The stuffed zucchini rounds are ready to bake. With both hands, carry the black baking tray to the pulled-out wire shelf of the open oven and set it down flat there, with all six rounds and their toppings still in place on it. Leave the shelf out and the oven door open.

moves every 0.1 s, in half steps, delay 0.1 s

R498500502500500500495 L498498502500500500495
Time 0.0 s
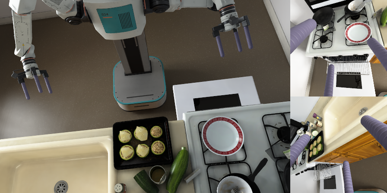C565 R334752380529541414405504470116e365644457 L577713398522550416403507479116e583751518

R506504499500496502500 L488506496500502498500
R522510491501490508485 L474520486503506496486e501488504
R537516482500482514500 L456536472505512497500e503484507
R551522476499474516491 L441550462505516495491e504486501
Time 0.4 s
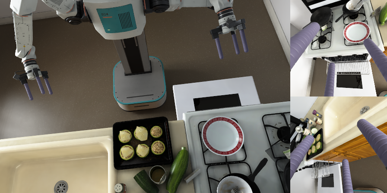C565 R336753379531542415406502467100e366645456 L575715397521550416402509481102e583750518

R559528473499472518500 L435560455505518493500
R562528470499472520490e537520460 L429562454505518493491
R563528472499470518500e537522460 L426562455505518493500
R563526472497470516491e534524463 L426564455505518493491
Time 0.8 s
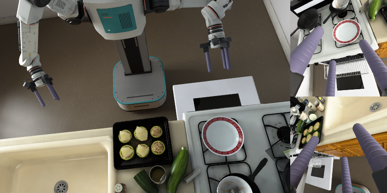C565 R351760371543548423417487446081e372649448 L559730385512554417401515496083e584747517

R561526472495472515500e532526465 L424564455503518494500
R561526472495472515491e532524467 L424562455503518494492
R561526472496472513500e532526467 L426562455503518494500
R559526471494472513490e532530469 L427562453503518494490
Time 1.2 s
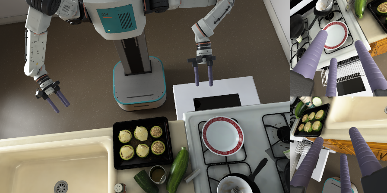C565 R366766364553552433433476429063e380654441 L543745374503556417402520509066e586738511

R559526471494472513500e530530468 L427562453503518494500
R561526472494470513489e529530470 L426562455503518494490
R561526472492470511500e527534470 L427564453501520494500
R561528472492470511489e527536470 L427564451501520494490
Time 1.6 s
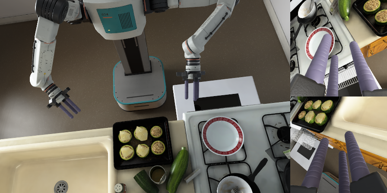C565 R380773357561555443454467418041e387660434 L527760364495559419405523523046e587722498

R563526472490468511500e523534469 L429562452501520494500
R563528472490468511496e503530472 L429560452501520494496
R561528476490468509500e494530473 L433558454501520494500
R555526477489468508500 L436554455499520494500
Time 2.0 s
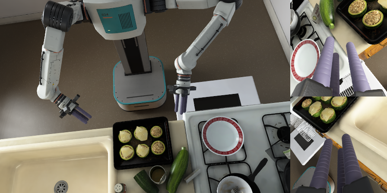C565 R395780350569557456478458412025e391667428 L512775352486560422411527537031e581709479

R552526480489466508500 L446548457499520494500
R549524484487468506500 L458542461499520494500
R538520490489472504500e508538475 L469530468499518496500
R525514496491478503500e507532481 L481518479499514496500
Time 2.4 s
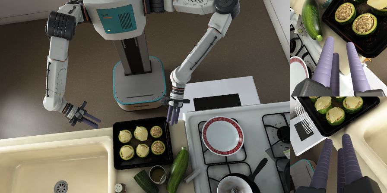C565 R405785346575558467500450413025e392674422 L502785344478561424418531548031e574707462

R512508500496488501500 L490506488498508498500
R504500503498496500500
hold
hold
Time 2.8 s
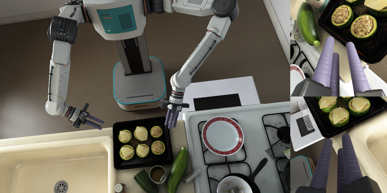C565 R409787345577557474510447416025e393678420 L500788341474561425422532554031e572707458

hold
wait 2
R495498503 L497496504
hold
hold
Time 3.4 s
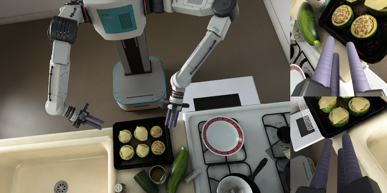C565 R409787345577557473510447416025e393678420 L500788341474561425422532553031e572707458

hold
R509506497 L493508493
R520516491 L487518482
R529526486e494520485 L481526468
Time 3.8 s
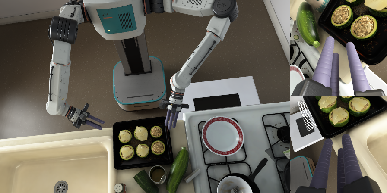C565 R410788345577557473510447416025e393678420 L499789339474561425422532553031e571707457

R537532484e492522485 L476534462
R539532484e507530485 L476536460500502500500
R538530488 L482532463
R532522491 L486522471500500500500
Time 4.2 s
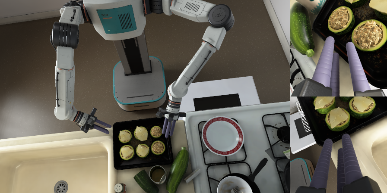C565 R418796341578557474510447416025e394683417 L495797330474561426422532554031e566711448

R525516494e498516489 L489524480
R519508497e491508492 L484514487
R516504501500500498495e493506495 L480508497500500500494
Re497506495
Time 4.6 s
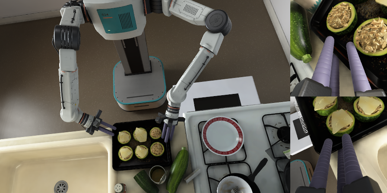C565 R424799339577558473510447416026e394686416 L494801326475562426422532553032e562714443

R503498505498500500492 L491498507500502502488
R501498504 L495498507
R501500504 L493494505
R502500502500500498490 L491496505498502500490
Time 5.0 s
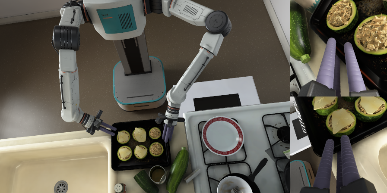C565 R424800339577558473510447416019e394685416 L494802326475562426422532553022e562715442

R502498502500500498490 L491496503498502500490
R501498504502500500491 L491496503500502498490
hold
R501498504 L491494505
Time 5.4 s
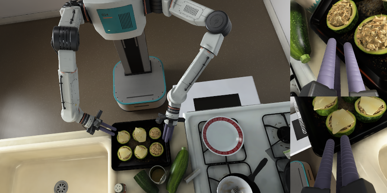C565 R424800339578556472510445417017e393686415 L494802326474562426421531553021e563715443

R501494504 L491490505
R501486504 L491482505
R501476504 L491470505
R501470504 L491464503
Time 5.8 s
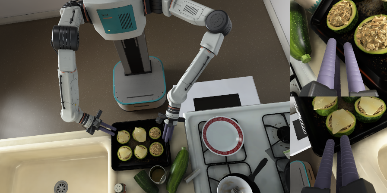C565 R424799339578557473510447416017e393685416 L494801326474562426421530554021e563714443

R501468504 L491466503
R502476502 L493474505
hold
R502492500
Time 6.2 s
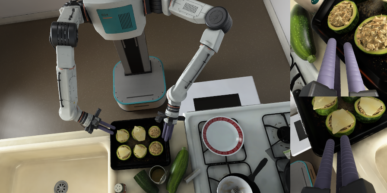C565 R424794340577557473509448415017e393682418 L494796326474562426421531554021e562710443

hold
hold
R502502502 L491500505
R502514502 L491512505
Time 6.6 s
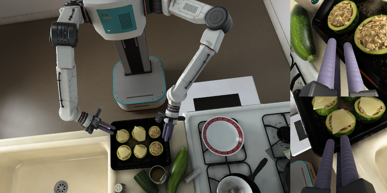C565 R424795339577557473509448415017e393682418 L494796326474563426421530554021e562709443

R502520502e506526489 L493516503
R504516501498498500510e508524489 L494512501
R501508504500498502508 L493508505
hold
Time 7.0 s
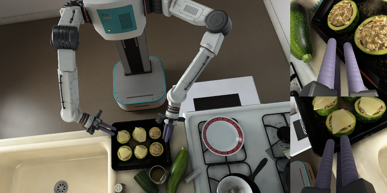C565 R424799339578556473509446416019e393685416 L494801326474561425421531552021e563714443

R497498504
R497494504
R491486505
R483476507
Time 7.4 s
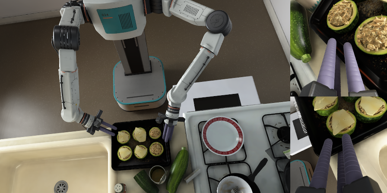C565 R424799340577558473510447416026e394685416 L494801326474561426421531553020e563715443

R468470511
R457466515
R455466517
R457470515e483486505
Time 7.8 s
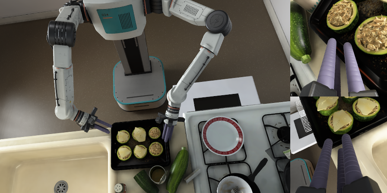C565 R417793342577558473510447416025e390681418 L493801326474561426421531553020e563714443

R474482510e492496501
Re496504497
hold
R498498502
